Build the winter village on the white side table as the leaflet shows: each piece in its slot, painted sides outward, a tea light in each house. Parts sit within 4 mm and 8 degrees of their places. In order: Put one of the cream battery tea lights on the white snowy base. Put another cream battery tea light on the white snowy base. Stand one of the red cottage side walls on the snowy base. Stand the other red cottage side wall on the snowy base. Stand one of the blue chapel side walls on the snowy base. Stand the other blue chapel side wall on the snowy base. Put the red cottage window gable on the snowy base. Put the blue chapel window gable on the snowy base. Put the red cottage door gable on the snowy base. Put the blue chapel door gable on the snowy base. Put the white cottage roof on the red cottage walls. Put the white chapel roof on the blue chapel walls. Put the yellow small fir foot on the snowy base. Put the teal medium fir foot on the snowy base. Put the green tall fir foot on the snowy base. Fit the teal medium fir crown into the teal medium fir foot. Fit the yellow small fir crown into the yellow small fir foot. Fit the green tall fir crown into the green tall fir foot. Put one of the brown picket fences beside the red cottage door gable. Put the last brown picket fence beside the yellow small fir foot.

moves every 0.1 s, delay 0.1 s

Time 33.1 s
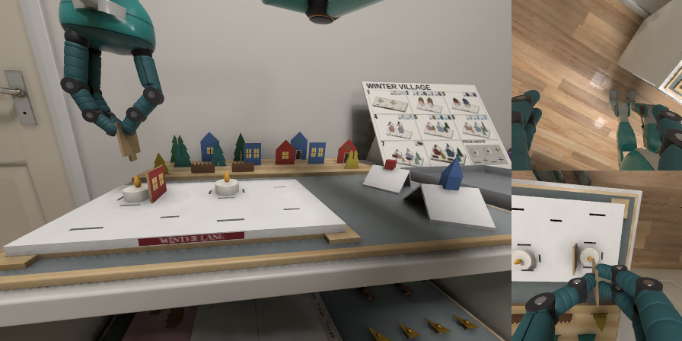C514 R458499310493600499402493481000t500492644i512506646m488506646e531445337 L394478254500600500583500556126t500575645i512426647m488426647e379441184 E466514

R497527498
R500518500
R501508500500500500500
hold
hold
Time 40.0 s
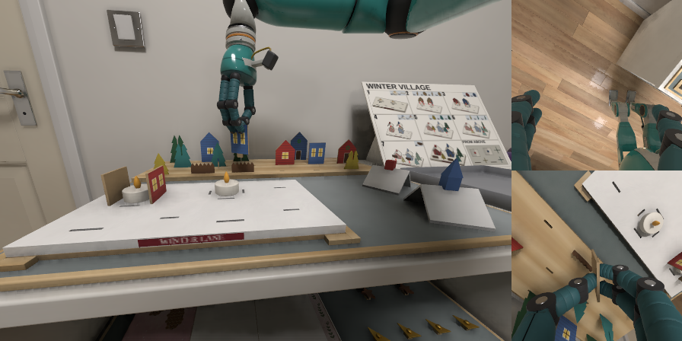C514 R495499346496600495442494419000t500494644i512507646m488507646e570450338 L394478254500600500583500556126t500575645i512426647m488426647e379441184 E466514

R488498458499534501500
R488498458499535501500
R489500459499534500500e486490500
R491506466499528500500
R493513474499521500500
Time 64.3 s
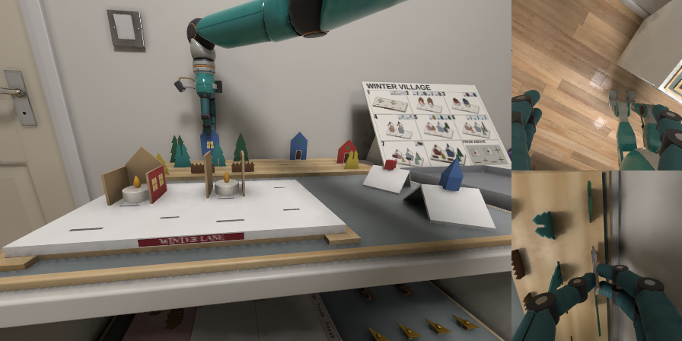C514 R469500386499600507488493599000t500493645i512507646m488507646e529450337 L394478254500600500583500556126t500575645i512426647m488426647e379441184 E466514

R504465488501482500500t500527483i500478488
R507470481500472500500
R510480477500466500500e526489503
R510490476500464500500e527492503
R509497475499463499500e524496502
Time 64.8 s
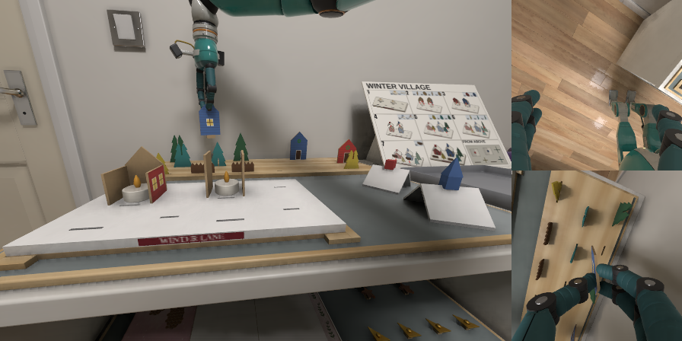C514 R473485376495600507440492580000t500493644i512507646m488507646e540442338 L394478254500600500583500556126t500575645i512426647m488426647e379441184 E466514

R509498476499463499500
R509500476499464500500
R510499476500464500500
R510499476500464500500
R509499476499464499500e514501500
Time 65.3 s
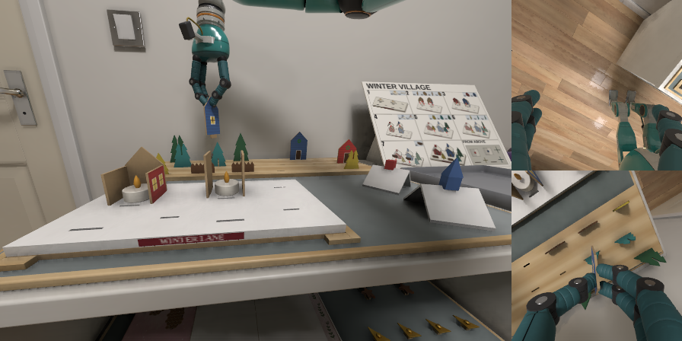C514 R478484363492600503405492529000t500493644i512507646m488507646e549442339 L394478254500600500583500556126t500575645i512426647m488426647e379441184 E466514

R509500475499463499500e514499499
R509499475500463500500
R509499476500464500500
R510500476499464499500
R509499476499463499500
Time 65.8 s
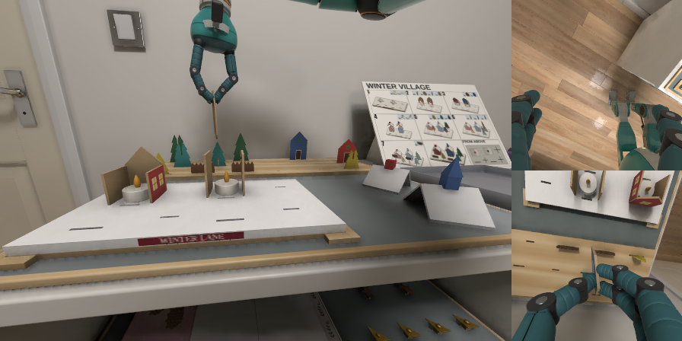C514 R483484350493600498408493461000t500493644i512507646m488507646e557443339 L394478254500600500583500556126t500575645i512426647m488426647e379441184 E466514

R509499476500463500500e509500499
R509500476500464500500e509500499
R509499476500464500500e506499499
R509499475499464500500
R509499475500463500500
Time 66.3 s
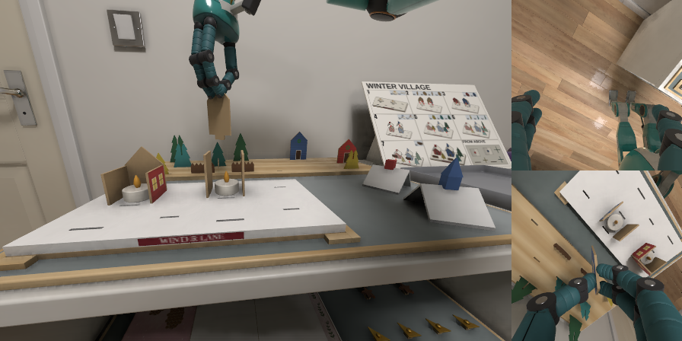C514 R488483336496600494454493411000t500493644i512507646m488507646e561443338 L394478254500600500583500556126t500575645i512426647m488426647e379441184 E466514

R509500476500463499500
R509502477500466499500
R506513484499476500500
R503524492499488500500e504506501
R501529497500495500500e504507501
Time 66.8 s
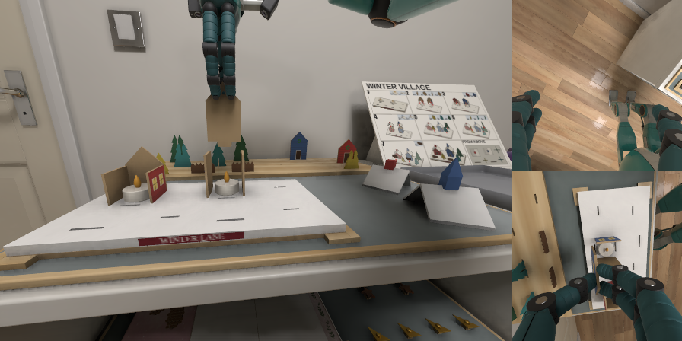C514 R492489325501600493510493401000t500493644i512507646m488507646e563446339 L394478254500600500583500556126t500575645i512426647m488426647e379441184 E466514

R500528499e502510502
R500526500
R500521500
R500513500
R500504500
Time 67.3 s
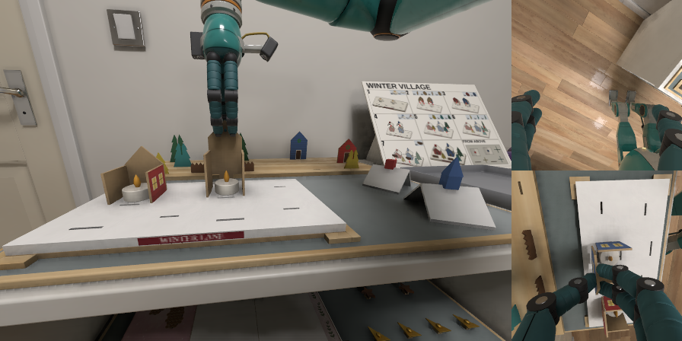C514 R492500325501600493512493401000t500493644i512507646m488507646e564450340 L394478254500600500583500556126t500575645i512426647m488426647e379441184 E466514

hold
hold
R500501499499500499500
R500501499497499499500
R500501499497499499500
R501501499498499499500
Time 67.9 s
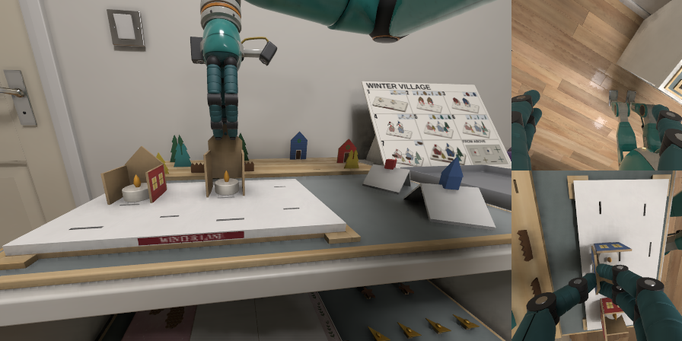C514 R492501325502600490513490401000t500493644i512507646m488507646e564451340 L394478254500600500583500556126t500575645i512426647m488426647e379441184 E466514

R501503499
R500504500
R500505500
R500505500
R500505500
